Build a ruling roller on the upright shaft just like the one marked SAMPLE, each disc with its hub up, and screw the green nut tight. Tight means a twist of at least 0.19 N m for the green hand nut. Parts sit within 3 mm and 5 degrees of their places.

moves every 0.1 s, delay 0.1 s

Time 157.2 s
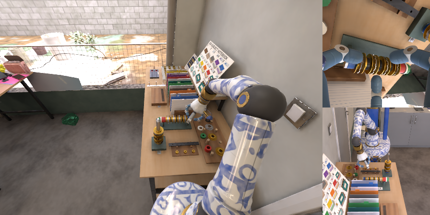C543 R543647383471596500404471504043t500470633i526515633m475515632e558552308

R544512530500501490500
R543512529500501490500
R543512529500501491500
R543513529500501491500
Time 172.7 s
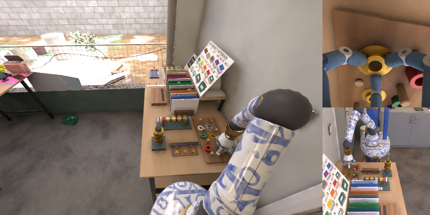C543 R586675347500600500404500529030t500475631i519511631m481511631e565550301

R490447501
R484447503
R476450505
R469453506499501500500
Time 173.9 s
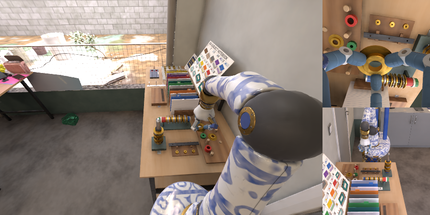C543 R543628353501600500405501531030t500475631i519511631m481511631e539534278

R446482508
R446485509
R445489509
R445493509
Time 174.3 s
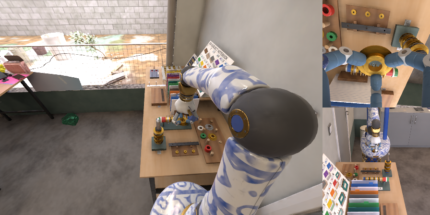C543 R521621357501600500405501532030t500475631i519511631m481511631e536535280

R445498508
R449502508500501501500i490494494m510495495
R459504506
R472504505
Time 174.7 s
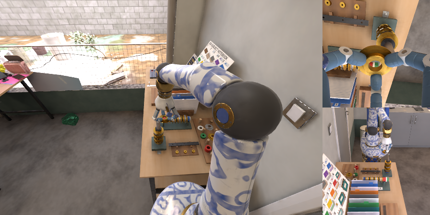C543 R499621360501600500405501533030t500475631i519511631m481511631e533537288

R485502502
hold
hold
R501499500
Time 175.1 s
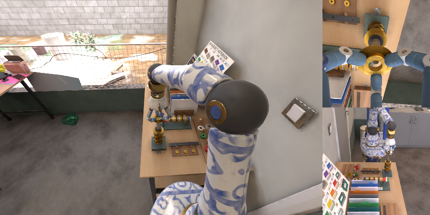C543 R493622361500600500405500533029t500475631i519511631m481511631e531538291

hold
R500502500
R500504500
R500506500
R500506500
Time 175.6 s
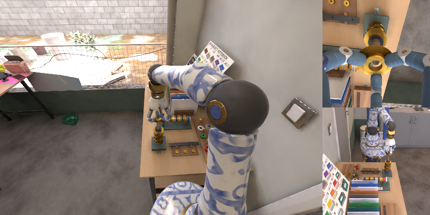C543 R494623361500600500405500533029t500475631i519511631m481511631e531538292

R500505500
R500505500
R500506500
R500506500
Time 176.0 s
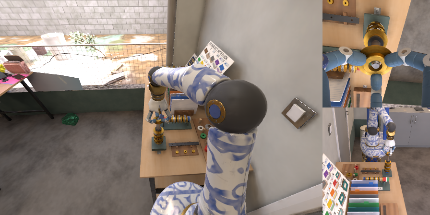C543 R493625361500600500405500533029t500475631i519511631m481511631e531539292

R500505500
R500505500
R500503500
hold
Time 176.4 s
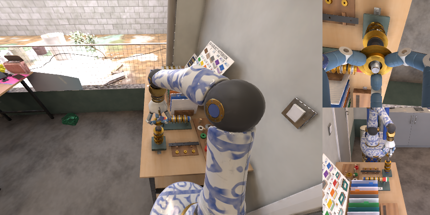C543 R493627361500600500405500533030t500475631i519511631m481511631e531539293

hold
R500501500
R500510500
R500519500
R500526500
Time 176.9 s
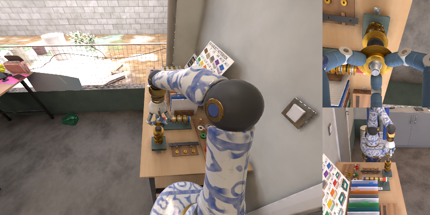C543 R493629361500600500405500533029t500475631i519511631m481511631e531539294

R501527500
R501521500
R500513500
R500506500
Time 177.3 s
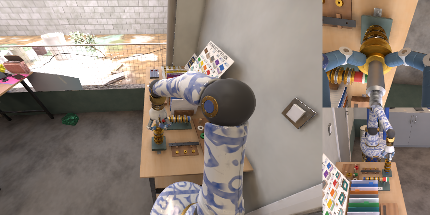C543 R493640361500600500405500532029t500475631i519511631m481511631e530541298

hold
hold
Rt500503499i494497497m505497497
Rt500500499i499500500m501500500
Rt500499500i501500500m499500500
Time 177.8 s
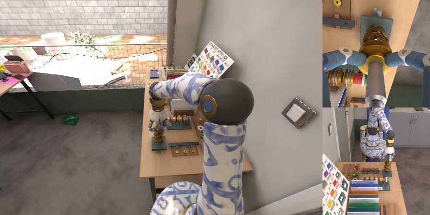C543 R493641361500600500405500532030t500475632i519511631m481511631e530542298

Rt500498500i502501500m499501500
Rt500498500i502501500m498501500
Rt500497500i502502500m498502500
Rt500496500i503502500m496502500
Rt500498500i503502500m496502500
R501494499t500499501i503501501m497502501
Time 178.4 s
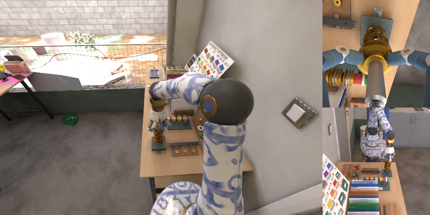C543 R493641361500600500405500532038t500471631i522513632m478513631e530542298

R502483499i502501501m498501501
R502468499
R501455499i501501500
R503451501500499500500
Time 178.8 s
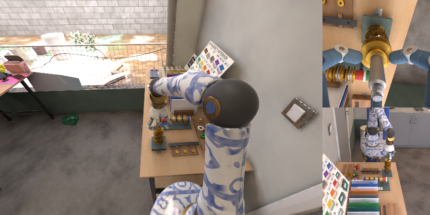C543 R494635361500600500405500533043t500470632i525514632m475515632e531540295

R509456503m499500500
R522473508499497500500
R538494514499495500500
R549508519500494500500
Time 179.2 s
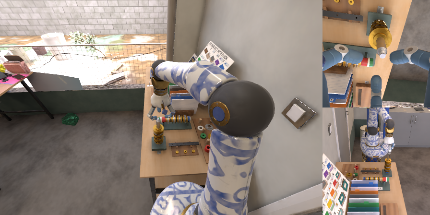C543 R498617362500600500405500531043t500470632i526515632m474515632e532538290

R552513520500494500500
R552513519500495499500
R553513519500495499500
R553513519501494499500
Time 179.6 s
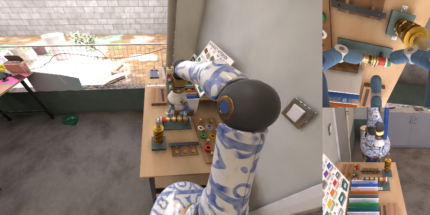C543 R519622370499600500403500523044t500470632i526515632m474515632e538539294

R552513519501494500500e521509514
R551512519501494500500e523511516
R552512519501494500500
R552513519501494499500
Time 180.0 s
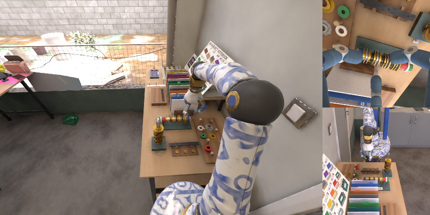C543 R540627378499600500401499514044t500470632i526515632m474515632e546543300

R552513519500494499500
R552514519500494499500
R551516518501494500500
R547523517501495500500
